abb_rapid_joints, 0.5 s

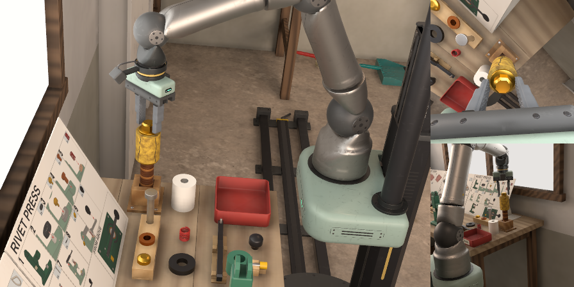R joints -23 21 -1 86 1 73 153, 530 198 220, 0 0 -100, 75 -67 0, 42. Torso joints 421. Camera 417 1569 1064, -2 -84 -54, -100 -2 8
MoveAbsJ [-23.0,21.2,-1.4,85.6,0.8,73.2,153.2], vmax, fine, tool0;
g_MoveTo 42.2;
Set_torso [420.8];

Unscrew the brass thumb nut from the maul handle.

MoveAbsJ [-24.2,21.3,-2.9,85.5,1.1,73.4,161.5], vmax, fine, tool0;
g_MoveTo 0.0;
